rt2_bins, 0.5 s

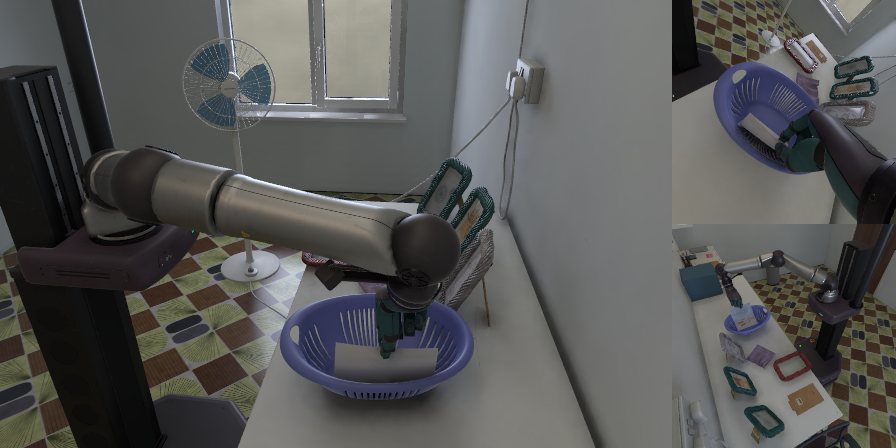R 595 -246 142, 2 -12 -99, -19 97 -13, 0, tips 22 51 120, 21 63 127, 6 44 74, -10 40 66, -21 39 60. Camera 602 -779 617, -14 88 -45, 99 14 -2

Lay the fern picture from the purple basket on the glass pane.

0 123 149 163 160 135 128 255 128 128 128 128 128 128 128 128 128 128 128 128 128 128 128
